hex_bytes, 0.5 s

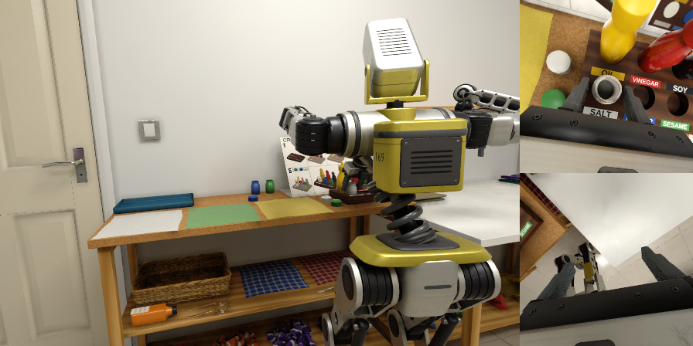R 716 109 1018, 0 100 0, 98 0 -22, 110. L 362 243 1140, -12 85 51, 97 0 24, 55. Base. Camera 301, -1 15 99, 100 4 0

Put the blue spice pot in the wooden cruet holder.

80080080080080080000095E61458E8008008007FB800800800
